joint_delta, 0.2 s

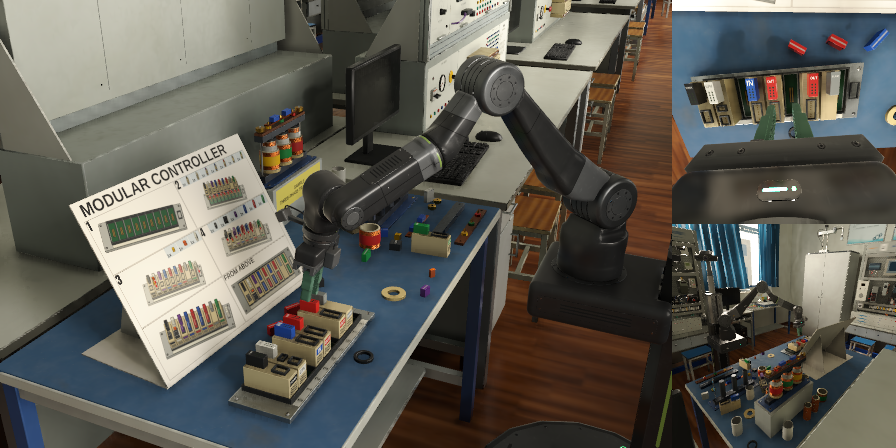R joints -52 55 59 -9 58 54, 542 468 146, 18 1 -98, 4 -100 -1, 23. Torso joints 488. Base. Camera -96 1613 886, 41 -81 -41, -89 -45 -1

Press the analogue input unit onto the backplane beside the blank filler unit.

R536450599509456466503 B500500500
